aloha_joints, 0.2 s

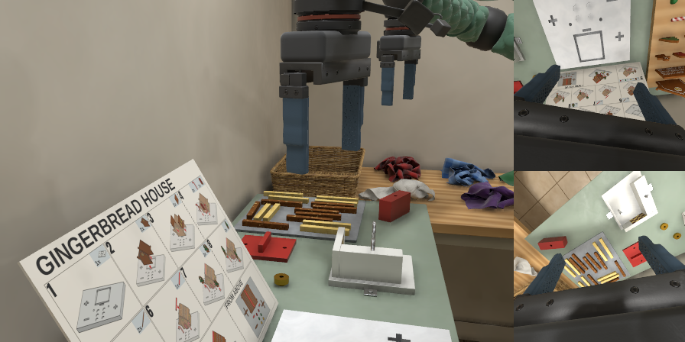R joints 107 20 -84 105 -71 97 -92, 634 109 347, 0 -1 -100, 0 100 -1, 110. L joints 29 105 -13 114 109 -99 21, 520 634 345, 0 -1 -100, 0 100 -1, 110. Torso joints 622. Base. Camera 286 1081 453, 57 -78 -25, -81 -59 -2
[0.509, 1.832, -0.222, 1.998, 1.906, -1.736, 0.363, 1.00, 1.872, 0.345, -1.464, 1.841, -1.245, 1.689, -1.612, 1.00, 0.622, 0.000, 0.000, 0.000]

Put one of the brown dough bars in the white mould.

[0.502, 1.832, -0.210, 2.002, 1.906, -1.740, 0.370, 1.00, 1.872, 0.352, -1.463, 1.845, -1.245, 1.688, -1.612, 1.00, 0.623, 0.016, 0.024, 0.088]
